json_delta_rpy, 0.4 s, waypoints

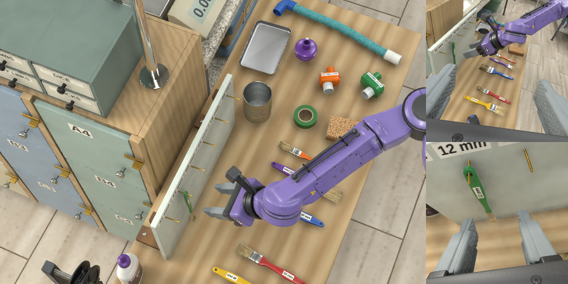R 596 -214 196, 74 0 -68, 0 -100 0, 50. L 444 106 437, 17 -92 -36, -98 -20 4, 94. Camera 299 275 1682, 22 -37 -90, -91 -41 -5

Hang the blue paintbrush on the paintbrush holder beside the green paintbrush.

{"right": {"position": {"x": -94.9, "y": -60.6, "z": -41.1}, "rotation": {"roll": 0.0, "pitch": 4.0, "yaw": -1.7}, "grip": 0.78}, "left": {"position": {"x": -0.2, "y": -0.4, "z": 0.2}, "rotation": {"roll": 0.1, "pitch": -0.1, "yaw": 0.0}}}
